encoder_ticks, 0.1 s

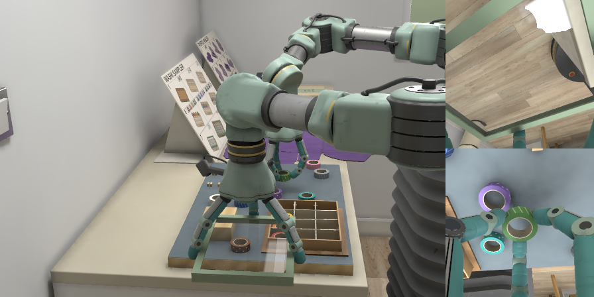R joints 94 41 -106 113 -119 91 -5, 454 -191 75, 0 0 -100, -66 -75 0, 34, tips 0 -25 146, 22 12 146, -21 12 145. L joints 94 45 -95 91 -121 106 -84, 537 279 134, 0 0 -100, -10 -100 0, 142, tips 0 93 139, 82 -47 138, -82 -48 139. Torso joints 342. Base. Camera 529 1103 578, 5 -95 -32, -100 -4 -4
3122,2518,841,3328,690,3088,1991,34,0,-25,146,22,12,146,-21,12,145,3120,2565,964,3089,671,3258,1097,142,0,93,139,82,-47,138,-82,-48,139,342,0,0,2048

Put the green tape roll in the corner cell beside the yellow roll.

3112,2431,863,3305,691,3102,2050,19,0,-17,143,11,7,141,-11,6,141,3119,2566,964,3089,671,3257,1097,142,-1,90,140,76,-45,142,-76,-46,141,342,0,0,2048
